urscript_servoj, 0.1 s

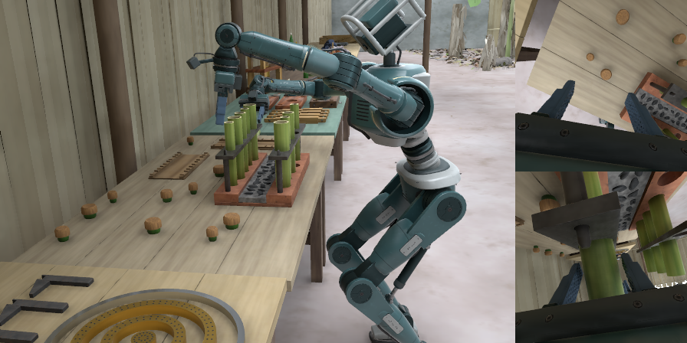R joints 62 69 -55 99 -51 62 -56, 489 -227 936, 22 83 -50, -97 26 0, 59. L joints 124 38 -110 47 -72 99 10, 585 378 1074, 18 -1 -98, 3 -100 2, 77. Torso joints 261. Base. Camera 546 1765 1350, -4 -95 -30, -100 5 -5
servoj([1.0900, 1.1995, -0.9517, 1.7206, -0.8903, 1.0900, -0.9859]) # right
rq_move(118) # right
servoj([2.1633, 0.6549, -1.9176, 0.8252, -1.2584, 1.7279, 0.1684]) # left
rq_move(78) # left
set_torso([0.261])
set_base([0.000, 0.000, 0.0000])

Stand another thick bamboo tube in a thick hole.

servoj([1.0995, 1.1959, -0.9529, 1.7181, -0.8990, 1.0995, -0.9760]) # right
rq_move(102) # right
servoj([2.1629, 0.6542, -1.9177, 0.8241, -1.2583, 1.7280, 0.1680]) # left
set_base([0.000, 0.000, -0.0004])
